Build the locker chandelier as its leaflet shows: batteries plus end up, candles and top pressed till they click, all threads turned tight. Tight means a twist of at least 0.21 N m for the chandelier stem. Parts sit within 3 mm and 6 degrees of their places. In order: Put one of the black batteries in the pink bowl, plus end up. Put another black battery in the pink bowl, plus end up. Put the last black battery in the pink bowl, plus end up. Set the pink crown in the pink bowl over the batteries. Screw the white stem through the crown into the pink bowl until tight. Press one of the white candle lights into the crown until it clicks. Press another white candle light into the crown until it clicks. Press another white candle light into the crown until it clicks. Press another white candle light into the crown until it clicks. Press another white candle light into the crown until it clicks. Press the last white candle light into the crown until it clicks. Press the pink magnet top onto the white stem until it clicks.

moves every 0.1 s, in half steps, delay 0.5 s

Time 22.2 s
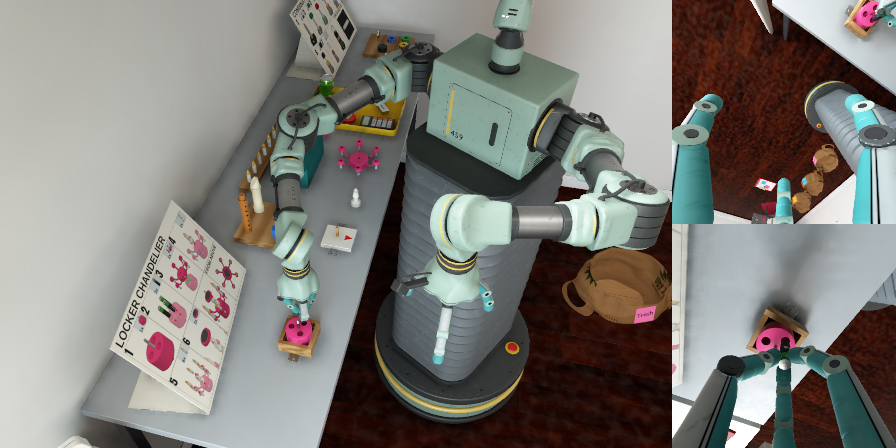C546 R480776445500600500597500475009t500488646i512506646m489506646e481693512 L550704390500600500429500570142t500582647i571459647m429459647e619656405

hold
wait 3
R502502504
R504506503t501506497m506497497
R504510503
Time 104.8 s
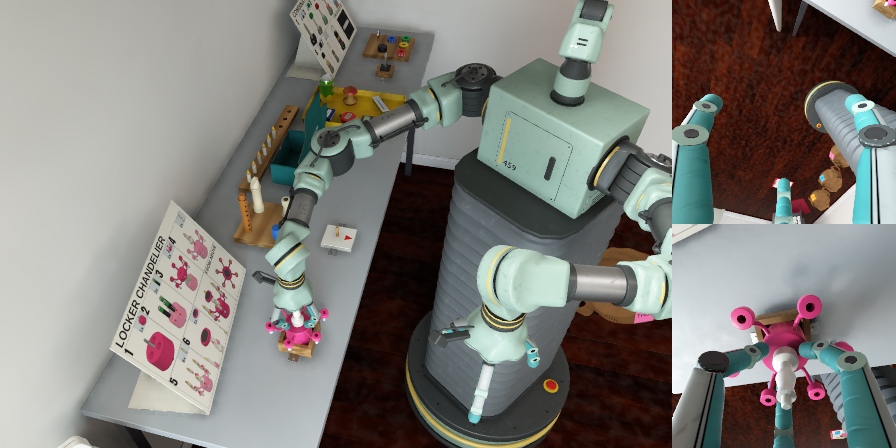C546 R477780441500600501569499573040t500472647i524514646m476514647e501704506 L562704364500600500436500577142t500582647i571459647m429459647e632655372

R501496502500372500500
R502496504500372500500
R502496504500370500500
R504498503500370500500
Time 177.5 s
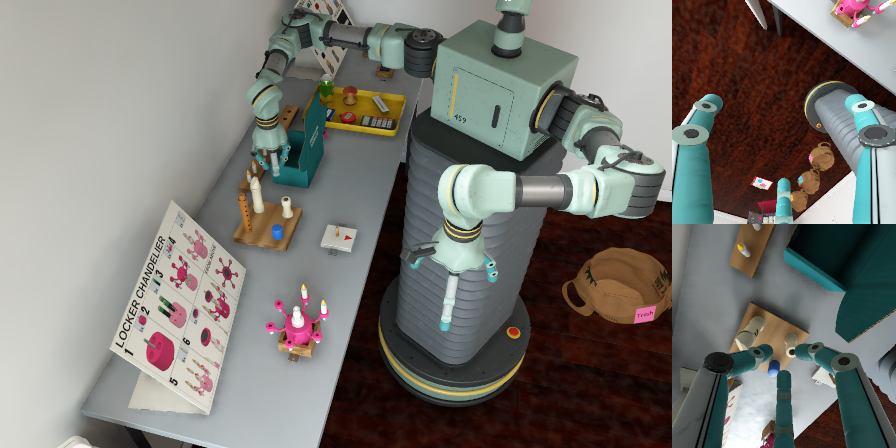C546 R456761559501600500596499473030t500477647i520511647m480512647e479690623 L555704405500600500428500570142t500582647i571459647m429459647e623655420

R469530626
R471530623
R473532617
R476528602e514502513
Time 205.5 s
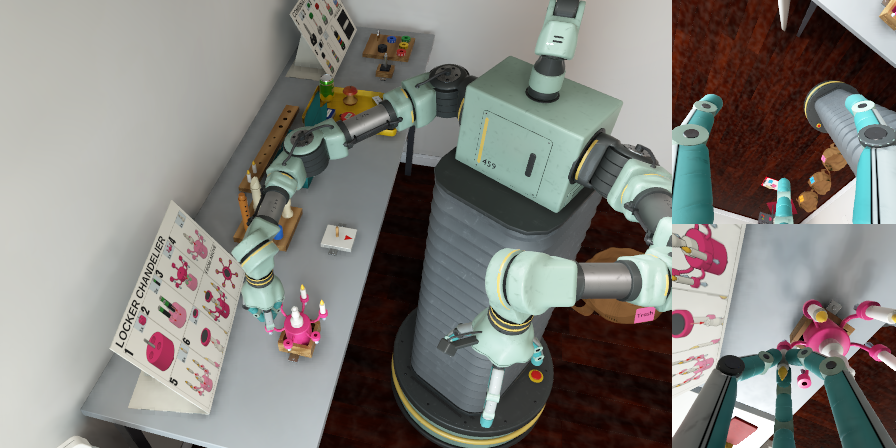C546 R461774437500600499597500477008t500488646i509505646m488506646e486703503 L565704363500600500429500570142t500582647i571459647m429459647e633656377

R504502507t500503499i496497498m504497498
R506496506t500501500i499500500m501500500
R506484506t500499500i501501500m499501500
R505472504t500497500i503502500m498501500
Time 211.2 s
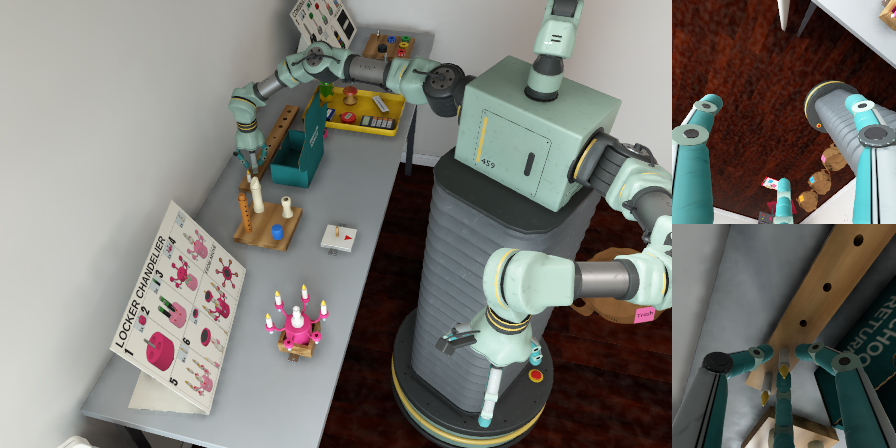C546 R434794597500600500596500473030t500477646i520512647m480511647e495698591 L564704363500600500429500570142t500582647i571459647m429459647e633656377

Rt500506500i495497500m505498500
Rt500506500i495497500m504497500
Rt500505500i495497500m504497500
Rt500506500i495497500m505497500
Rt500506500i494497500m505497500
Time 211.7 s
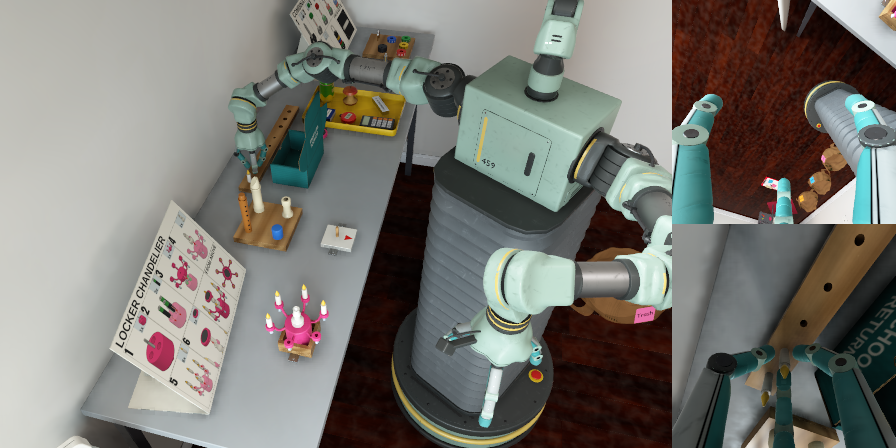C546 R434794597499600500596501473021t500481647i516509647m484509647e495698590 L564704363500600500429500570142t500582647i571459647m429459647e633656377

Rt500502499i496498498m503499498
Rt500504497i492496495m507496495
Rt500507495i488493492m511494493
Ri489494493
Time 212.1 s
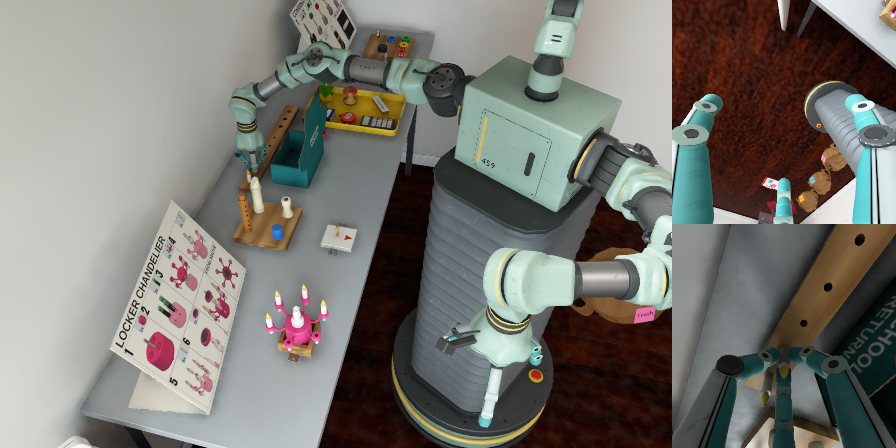C546 R434794597499600500596501473011t500487647i511506648m488507647e495698590 L564704363500600500429500570142t500582647i571459647m429459647e633656377

hold
hold
R504494500
R504484500
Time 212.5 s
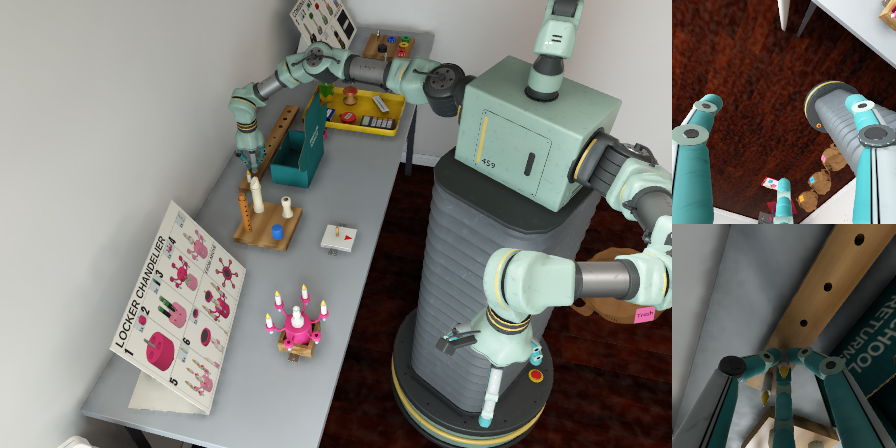C546 R434794597499600500596501473009t500488647i510506647m488506647e495698590 L564704363500600500429500570142t500582647i571459647m429459647e633656377

R504472500
R507452496
R511436492
R523422476
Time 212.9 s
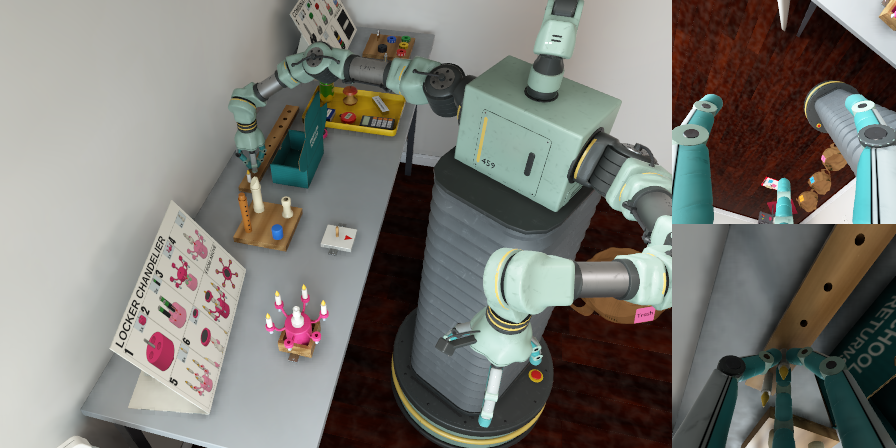C546 R434794597500600500596500473008t500488646i510505647m489506647e495698590 L564704363500600500429500570142t500582647i571459647m429459647e633656377

R535412460499500498500
R546412438
R554416423
R557428408500498500500
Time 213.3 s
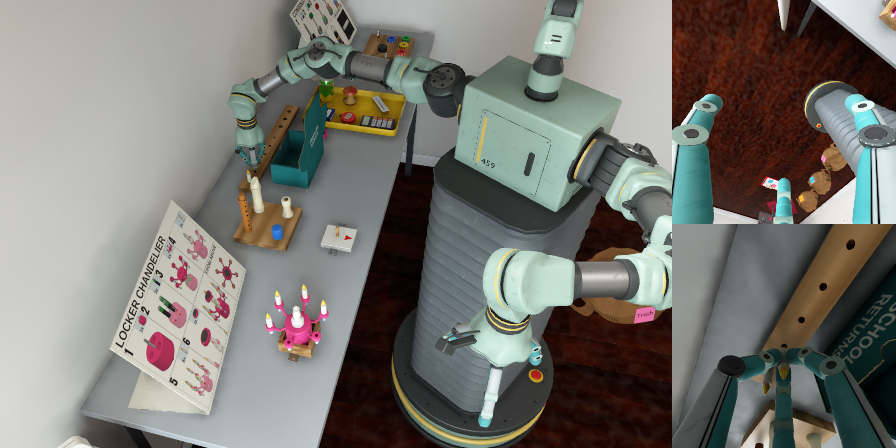C546 R435787596499600500596501473008t500488646i510505647m489506647e498694594 L564704363500600500429500570142t500582647i571459647m429459647e633656377

R558440398
R557452392
R555460388
R556466385
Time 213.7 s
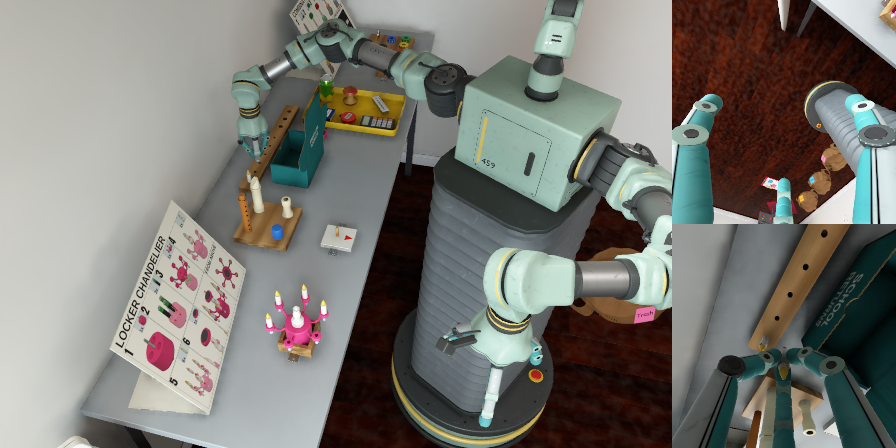C546 R440774589500600500596500473008t500488646i510505647m489506647e504689602 L564704363500600500429500570142t500582647i571459647m429459647e633656377

R555470384499498498500
R554474382
R551478381
R550480379
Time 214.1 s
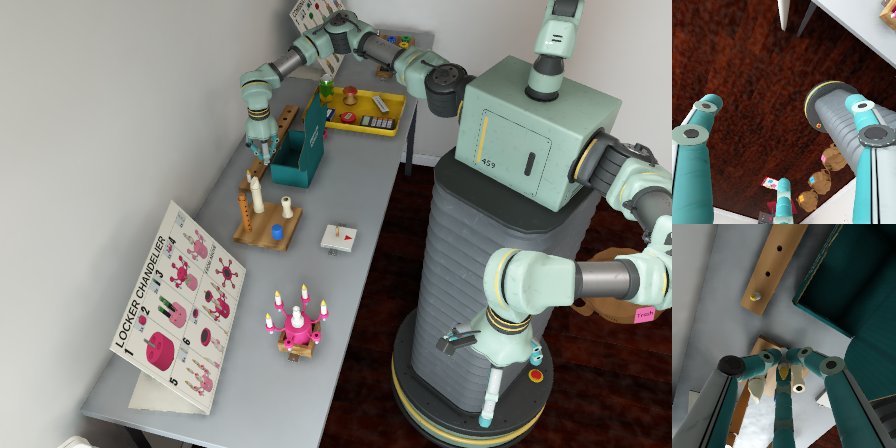C546 R450765571499600500596501473008t500488646i510505647m489506647e509685606 L564704363500600500429500570142t500582647i571459647m429459647e633656377

R549480380500498500500
R548482378
R545482378e442520422
R544484376e440514414
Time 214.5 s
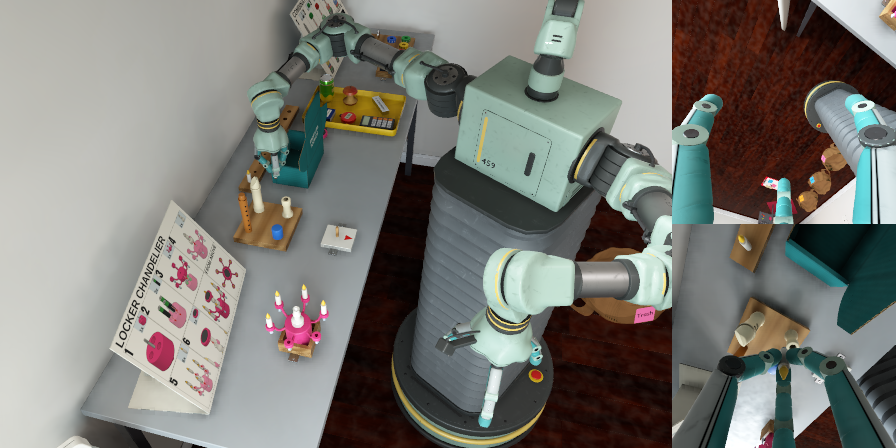C546 R459760551500600500597500474008t500488646i510505647m489506647e506686604 L564704363500600500429500570142t500582647i571459647m429459647e633656377

R541482375e442514402
R538484377e444516394
R537484375499498498500e449512389
R535486376e455512383
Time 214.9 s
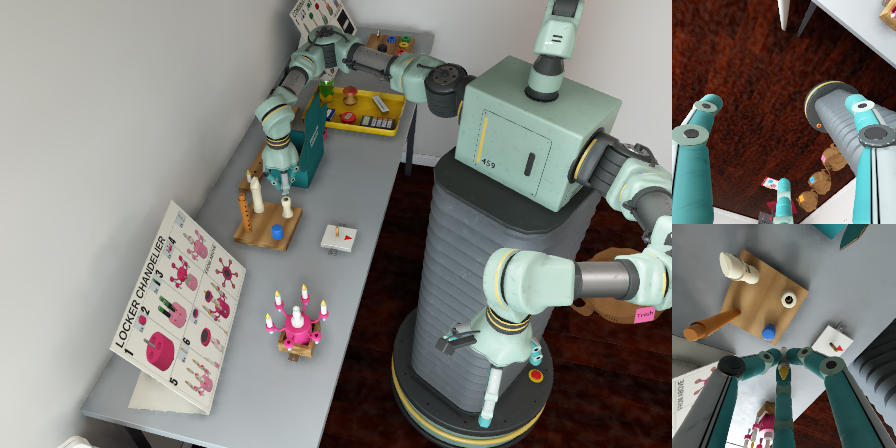C546 R467757530500600501597500475008t500488646i510505647m489506647e498689595 L564704363500600500429500570142t500582647i571459647m429459647e633656377

R531486374
R530488375
R529490373
R527494374498498501500
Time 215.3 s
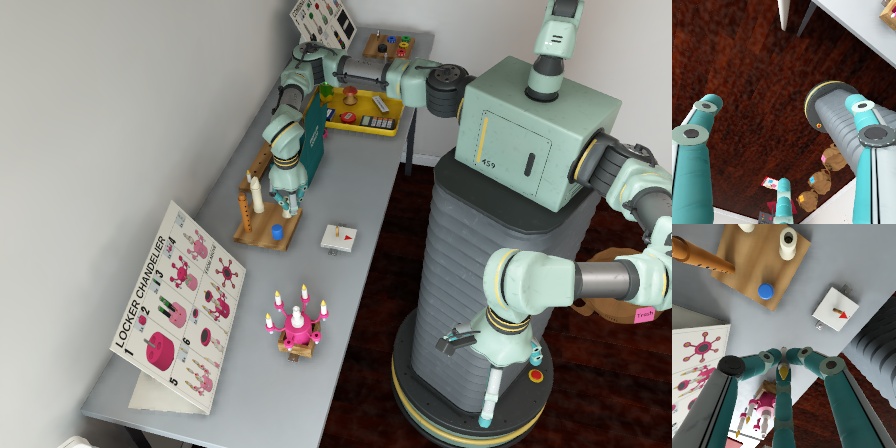C546 R473755508500600501597500475008t500488646i510505647m489506647e488692579 L564704363500600500429500570142t500582647i571459647m429459647e633656377

R526498372
R525506375i490495494
R527514374
R527522378
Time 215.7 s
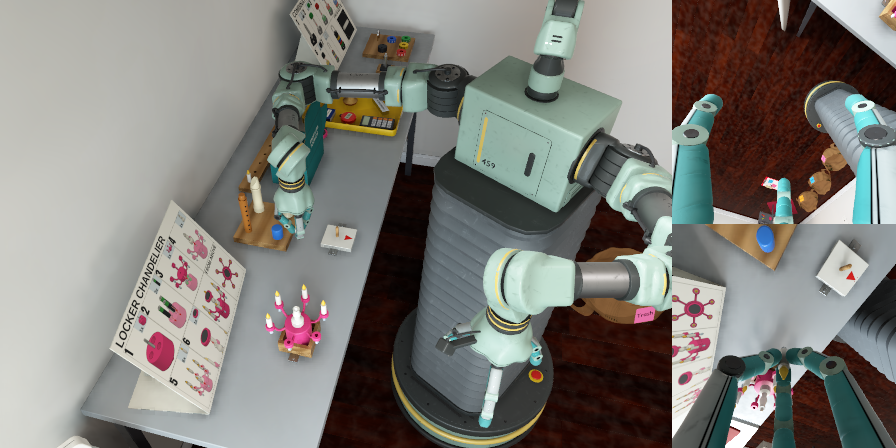C546 R478753486501600500597499476008t500488646i510505647m489506647e481694559 L564704363500600500429500570142t500582647i571459647m429459647e633656377

R528530380
R526538388498498501500
R526544397
R523546417
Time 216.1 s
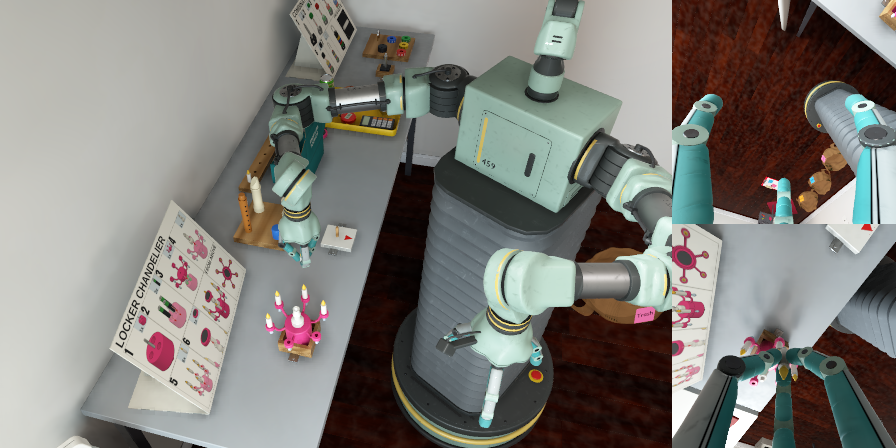C546 R483754460501600500597500477008t500488646i510505647m489506647e479696531 L564704363500600500429500570142t500582647i571459647m429459647e633656377

R520544437
R512538459
R508532477
R502518492
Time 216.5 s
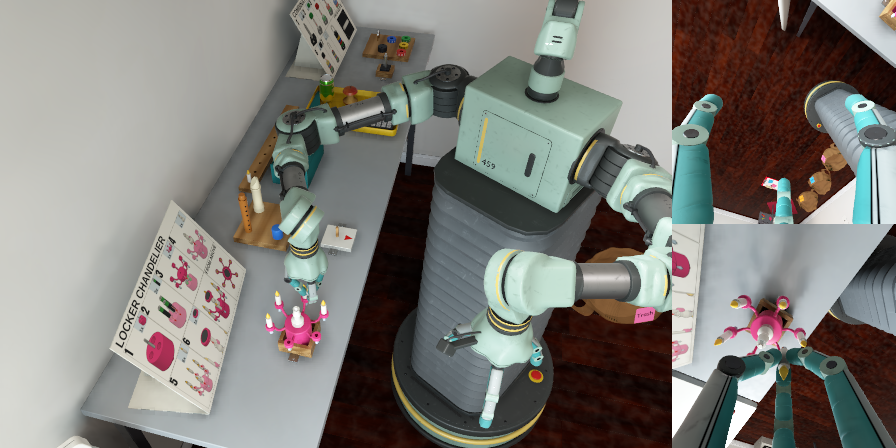C546 R487760440501600500597499477008t500488646i510506647m489506647e483700511 L564704362500600500429500570142t500582647i571459647m429459647e633656377

hold
hold
hold
hold
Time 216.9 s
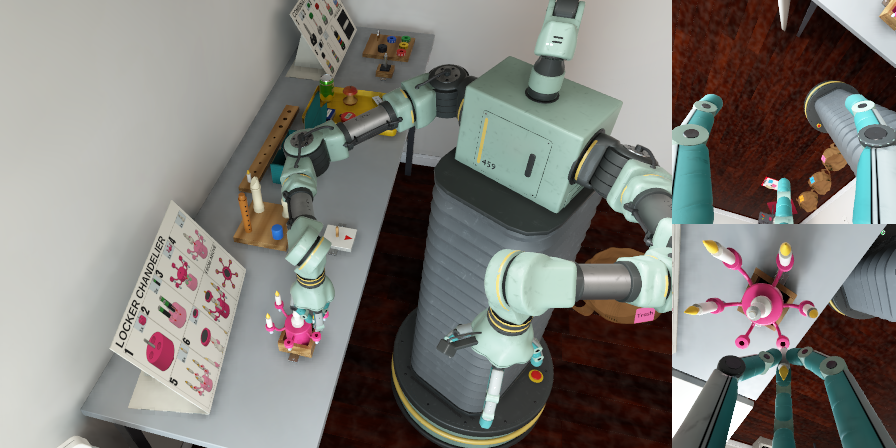C546 R489767431501600500597500477008t500488646i510506647m489506647e487703502 L564704362500600500429500570142t500582647i571459647m429459647e633656377

R501498502501500502500
R502500504i490496495
R502504504
R500508504
R500512504
R499510503
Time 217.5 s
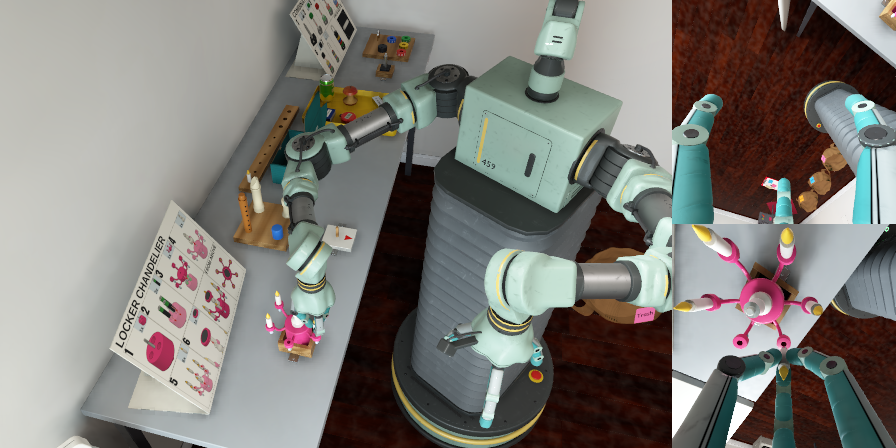C546 R489769430500600500597500477008t500488646i510506647m489506647e488705501 L564704362500600500429500570142t500582647i571459647m429459647e633656377

R501508502
R501506502
R503506501
R504506500
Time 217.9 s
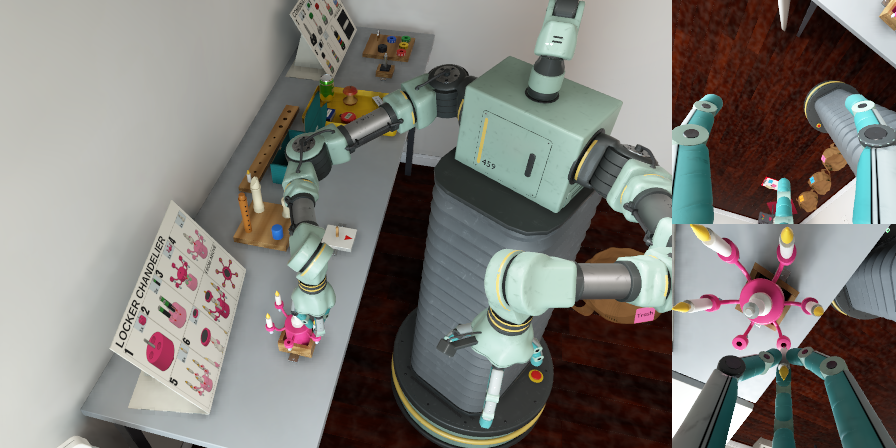C546 R489770430499600500597501477008t500488646i510506647m489506647e488706501 L564704362500600500429500570142t500582647i571459647m429459647e633656377

R505508502
R504508503
hold
hold
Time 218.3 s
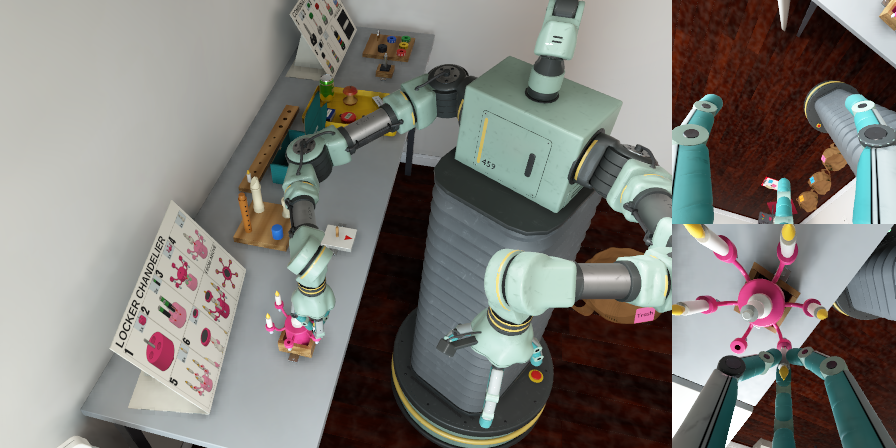C546 R489772430500600500597500477008t500488646i510506647m489506647e488707501 L564704362500600500429500570142t500582647i571459647m429459647e633656377

hold
R502504504
R503506505
R503510505
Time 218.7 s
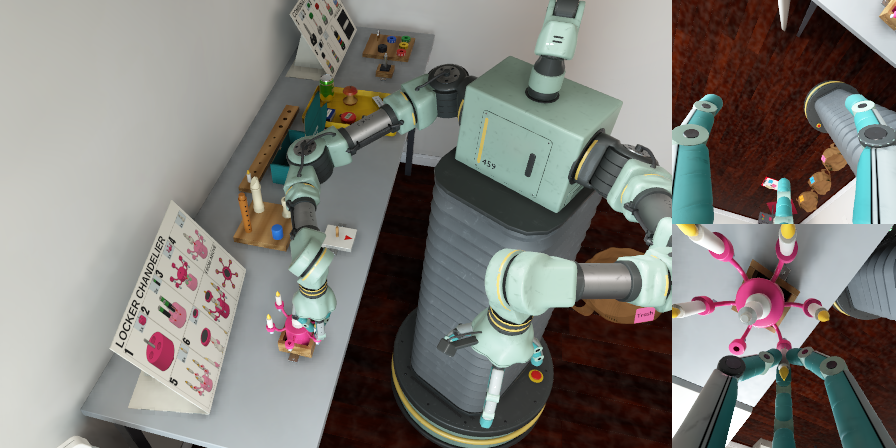C546 R490773430499600500597501477008t500489646i510506647m489506646e488708500 L564704362500600500429500570142t500582647i571459647m429459647e633656377

R501514506
R500516504
R500516504
hold
R500514504
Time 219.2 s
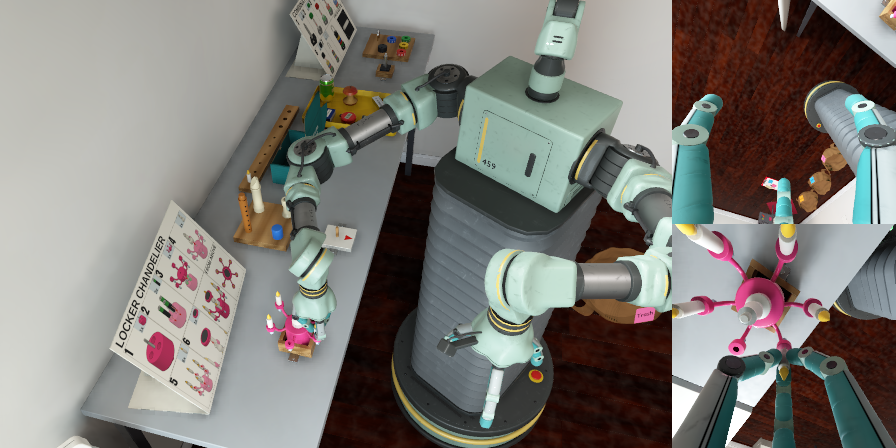C546 R490774430499600500597501477008t500489646i510506647m489506646e488708500 L564704362500600500429500570142t500582647i571459647m429459647e633656377

hold
hold
hold
R499502507t500503499i495498498m506497498
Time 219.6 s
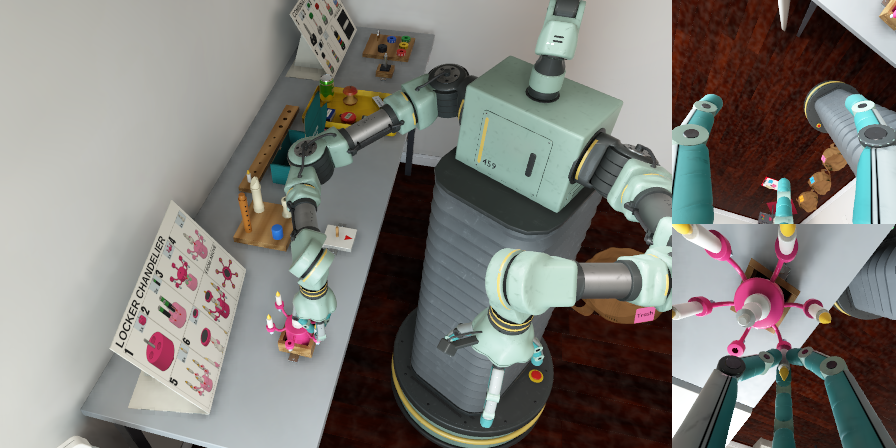C546 R490775430499600500597501477008t500489646i510506646m489506646e489709500 L565704363500600500429500570142t500582647i571459647m429459647e633656377

R499496507t500501500i499500500m501500500
R498486508502500499500t500498500i501501500m499501500
R498472505t500497500i502501500m498501500
R500452504t500496499i503502499m497501499
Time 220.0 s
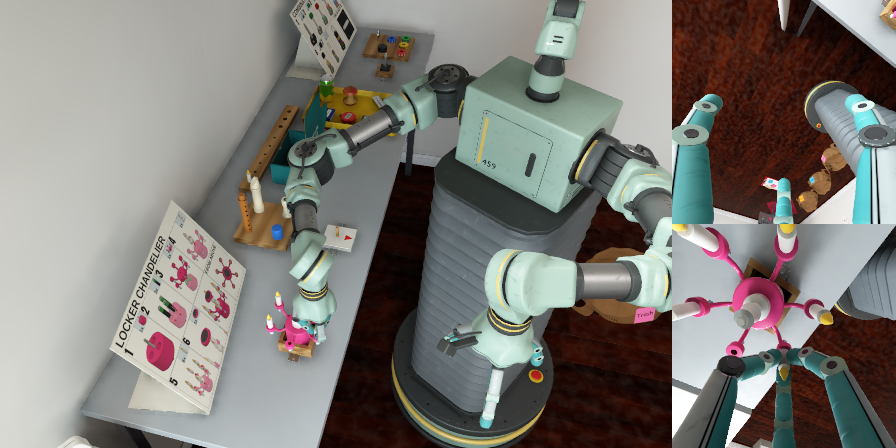C546 R490775430499600500597501477008t500489646i510506646m489506646e489709500 L564704363500600500429500570142t500582647i571459647m429459647e633656377

R501432506t500492500i508504500m493504500
R494420526
R483416552
R470428582t500498500
R462446605499502498500
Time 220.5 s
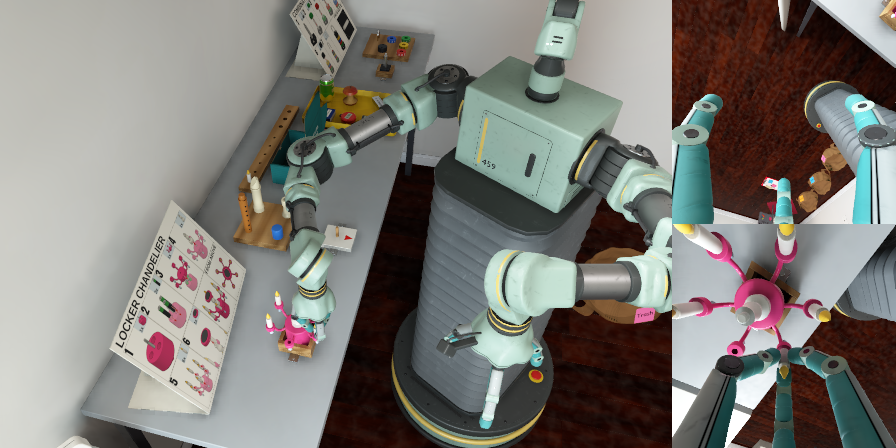C546 R489774430500600501597500477012t500486646i512507647m487507647e488708501 L564704362500600500429500570142t500582647i571459647m429459647e633656377

R458468619
R456482624
R457492626
R457496626
